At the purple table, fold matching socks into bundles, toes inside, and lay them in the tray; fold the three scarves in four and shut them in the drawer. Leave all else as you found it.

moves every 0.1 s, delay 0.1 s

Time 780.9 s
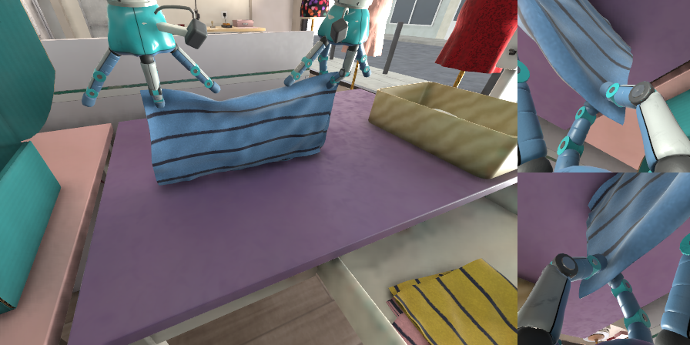C536 R534527371494598517463482591000t500495622i594500611m500508621r406500611e591478314 L459527341494598516537518409000t500505622i592500612m500492622r407500611e412469279 E485536

R505508490 L505507490
R505505488501500500500 L506505488
R506504486501500500500 L506504487501500500500
R507504486 L506504486
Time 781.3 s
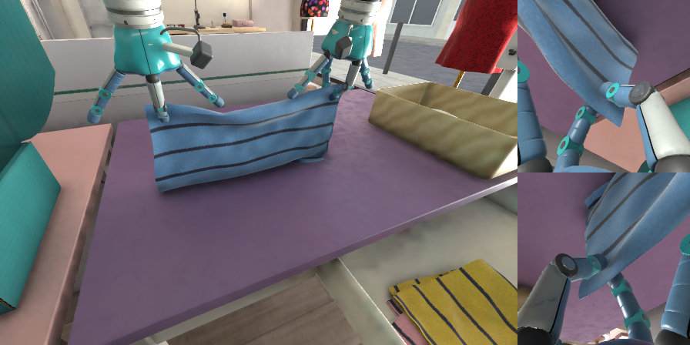C536 R535532367493598517463482591000t500495622i594500611m500508621r406500611e595480312 L460532337494598516537518409000t500505622i592500612m500492622r407500611e411472278 E485536

R507505486 L506505486501500501500
R507508485501500501500 L506509485501500501500
R507512484502500501500 L507512485502500501500
R508514485502500501500 L507514485e498504499
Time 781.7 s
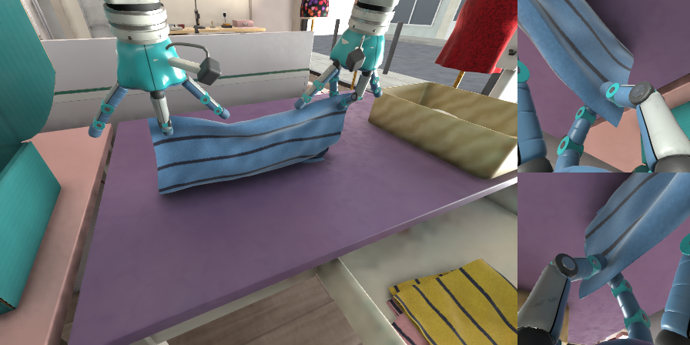C536 R538535361493598518463480591000t500495622i594500611m500508621r406500611e601482309 L463535331493598518537519409000t500505622i592500612m500492622r407500611e410474277 E485536

R507514485502500501500 L507514485502500500500e500505500
R507514485502500501500 L507514485502500501500
R507514485502500501500 L507514484502500501500
R508514485502500501500 L508514484502500501500
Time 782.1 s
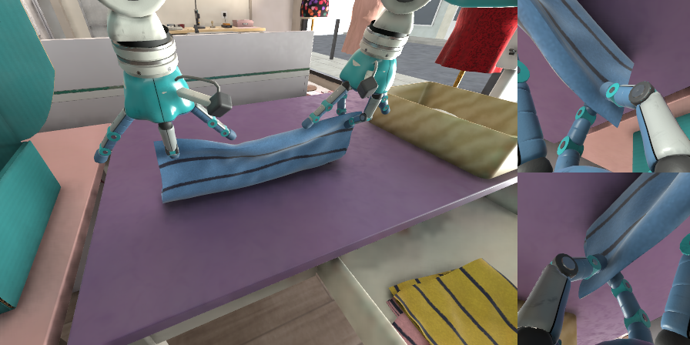C536 R541541355491597521463477590000t500495622i594500611m500508621r406500611e607485305 L466541325492597521537523410000t500505622i592500612m500492622r407500611e409477277 E485536

R508514485502500501500 L507514485502501501500
R508514485502500500500 L507515485502501500500
R507515484502500500500 L507515485502500500500
R507515484502501501500 L507514484502500501500
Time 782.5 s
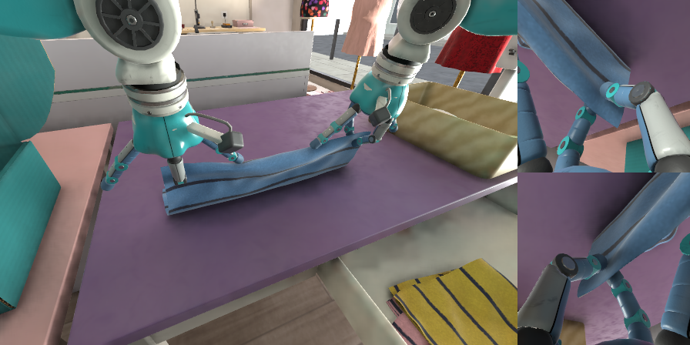C536 R545548349490596524463474589000t500495622i594500611m500508621r406500611e613488300 L469548318491597524536526410000t500505622i592500612m500492622r407500611e409481276 E485536

R507514485502500501500 L507514485502500501500
R507514485502500501500 L507514485502500501500
R507514485502500501500 L507514485502500501500
R507512486502500501500 L507512486503500501500
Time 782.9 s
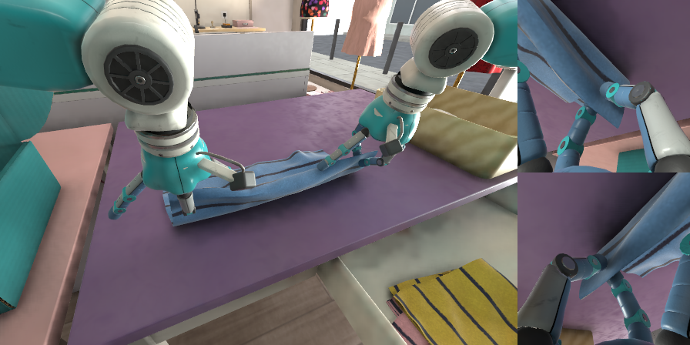C536 R548555342489596527464471589000t500495622i594500611m500508621r406500611e617491296 L472555312489596527536529411000t500505622i592500612m500492622r407500611e411486275 E485536

R507510488503500501500e509501491 L506511487503500501500
R505509489503500501500 L505509488503500501500
R505507489503500501500 L505507489503500501500
R505507489503500501500 L505506490503500501500
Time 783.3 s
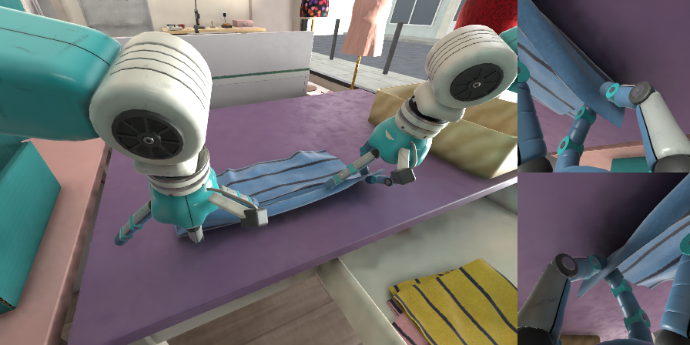C536 R551561337488594531465467587000t500495622i594500611m500508621r406500611e621492292 L475561306488594531535533412000t500505622i592500612m500492622r407500611e413490275 E485536

R505506490503500502500 L505506490503500501500e506504500
R503503494502500501500 L503503494502500501500
R501500498
hold
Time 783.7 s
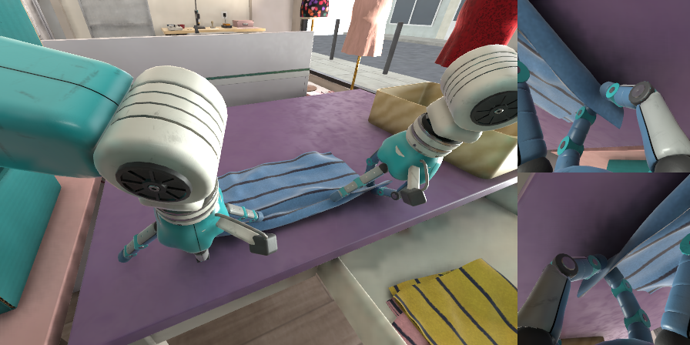C536 R552564333486593535465462586000t500495622i594500611m500508621r406500611e624493288 L477564303487593535535537414000t500505622i592500612m500492622r407500611e415492275 E485536

hold
Lt500496497m500506497
L500499499t500508499m500495501
hold
Lt500510500
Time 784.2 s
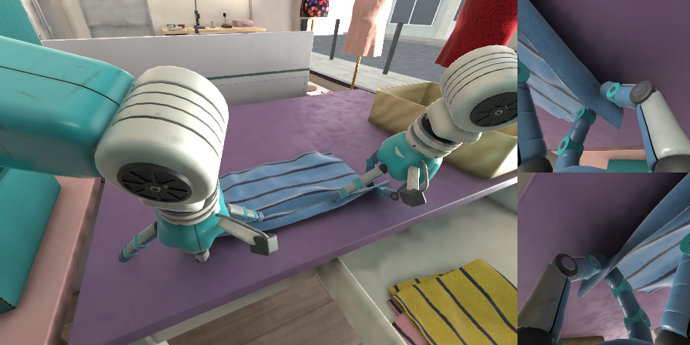C536 R552564333486593535465463586000t500495622i594500611m500508621r406500611e624494288 L477564303486593535535537414001t500506621i592500612m500492622r407500611e415492275 E485536

Lt500513502m500497501
Lt500515502
Lt500515502
Lt500510501
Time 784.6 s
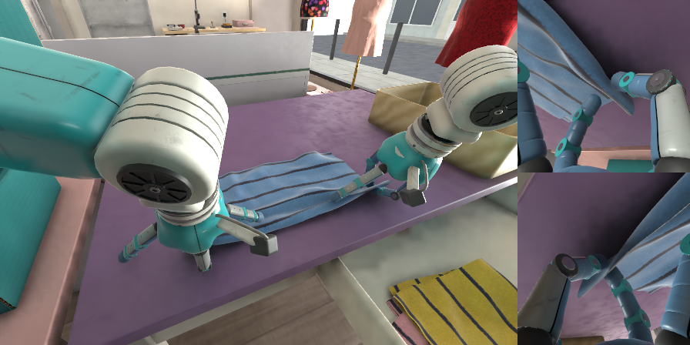C536 R552564333486593535465463586000t500495622i594500611m500508621r406500611e624494288 L477564303486593535535537414021t500521622i592500612m500487623r407500611e415492275 E485536

hold
Lt500503500
Lt500504500
Lt500504500
Lt500504500
Rt500497500m500504502
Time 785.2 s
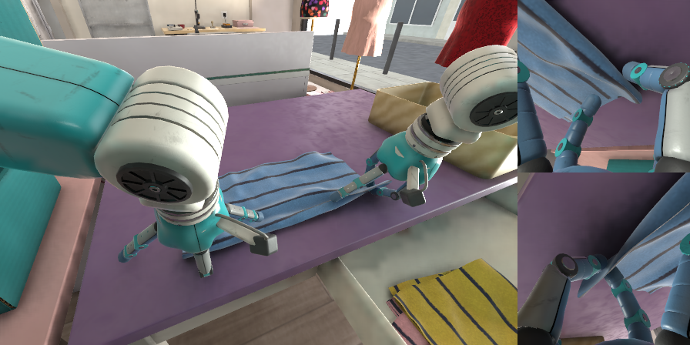C536 R552564333486593535465463586000t500495622i594500611m500508621r406500611e624494288 L477564303487593535535537414031t500532622i592500612m500487623r407500611e415492275 E485536

Rt500492499m500505502 Lt500502501
Rt500492499 Lt500501502
Rt500489500 Lt500499502
Rt500486502 Lt500499502
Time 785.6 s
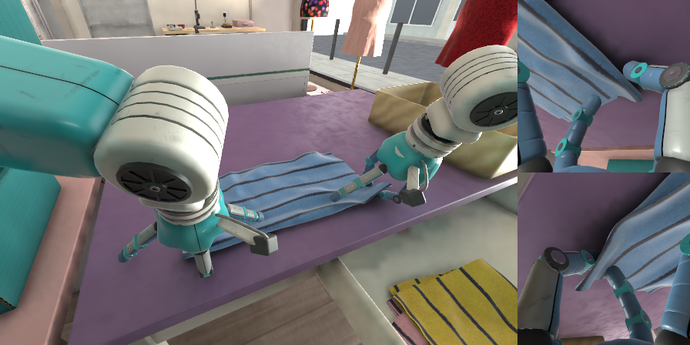C536 R552564333486593535465463586011t500488621i594500611m500512623r406500611e624494288 L477564303487593534535537414031t500532623i592500612m500487623r407500611e415492275 E485536

Rt500485502m500501500 Lt500499501
Rt500487502
Lt500501499
Rt500492500 Lt500503498
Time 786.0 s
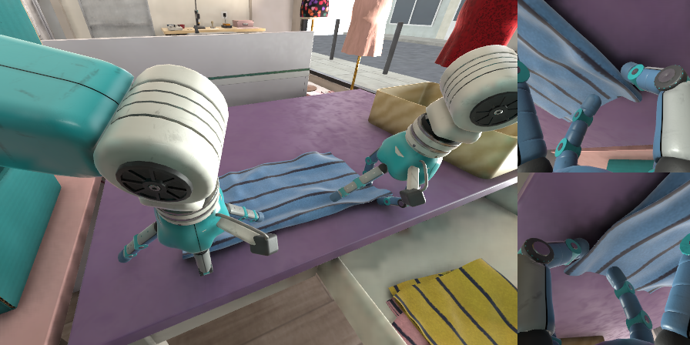C536 R552564333486593535465462586027t500473623i594500611m500513623r406500611e624494288 L477563303487593534535537414029t500530624i592500612m500487623r407500611e415492275 E485536

Rt500491500 Lt500504498
Rt500489500 Lt500505498
Rt500490501 Lt500504499
Rt500492502 Lt500502501
